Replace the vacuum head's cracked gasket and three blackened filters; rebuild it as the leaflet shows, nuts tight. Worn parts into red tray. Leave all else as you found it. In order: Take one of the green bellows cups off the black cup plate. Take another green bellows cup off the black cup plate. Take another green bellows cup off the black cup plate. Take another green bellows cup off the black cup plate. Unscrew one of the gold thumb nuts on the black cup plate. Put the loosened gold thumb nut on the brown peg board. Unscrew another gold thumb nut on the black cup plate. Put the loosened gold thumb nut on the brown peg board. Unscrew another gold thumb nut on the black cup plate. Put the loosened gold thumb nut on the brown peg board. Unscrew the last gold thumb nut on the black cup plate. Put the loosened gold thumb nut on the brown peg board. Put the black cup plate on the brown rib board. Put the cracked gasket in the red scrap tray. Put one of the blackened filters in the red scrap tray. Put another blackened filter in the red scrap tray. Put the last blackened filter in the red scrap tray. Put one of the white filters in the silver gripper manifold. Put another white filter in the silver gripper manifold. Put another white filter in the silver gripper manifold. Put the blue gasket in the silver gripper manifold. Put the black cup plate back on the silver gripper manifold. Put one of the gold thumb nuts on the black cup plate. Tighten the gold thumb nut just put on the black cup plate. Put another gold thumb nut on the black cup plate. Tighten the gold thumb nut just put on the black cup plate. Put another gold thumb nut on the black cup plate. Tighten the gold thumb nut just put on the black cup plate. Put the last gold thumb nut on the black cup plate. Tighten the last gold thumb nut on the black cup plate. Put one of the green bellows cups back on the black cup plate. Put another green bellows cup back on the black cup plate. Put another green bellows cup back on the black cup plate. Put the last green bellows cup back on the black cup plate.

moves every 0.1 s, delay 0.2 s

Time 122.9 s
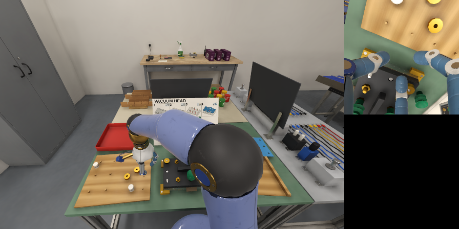C535 R476637337499600500519500598038t500473646i523514646m477514647e521539278 E497536

R550500498499550500500
R550500497500550499500
R550500497500549499500
R550500498500549499500
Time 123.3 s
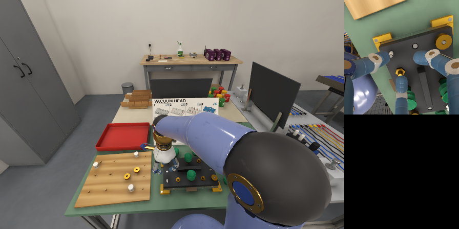C535 R498637336499600500582501558038t500473646i523514646m477514647e531537270 E497536

R550500498499550499500
R550500497499550500500
R551500497500549499500
R551499498500550499500
